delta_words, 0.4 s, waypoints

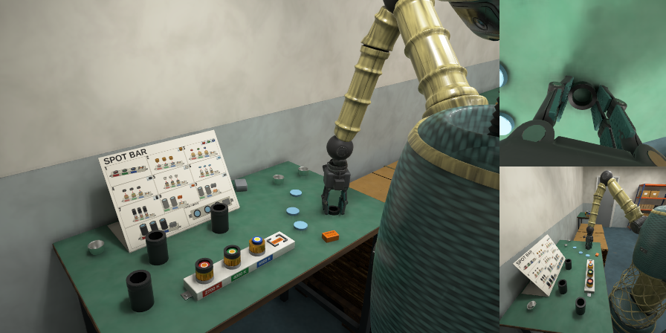R 298 676 1147, 0 100 1, 100 0 0, 44. Base. Camera 1496, 0 41 91, 100 0 0

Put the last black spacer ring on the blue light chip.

R up 5 near 1 tipaway 0 close 6 B500500500
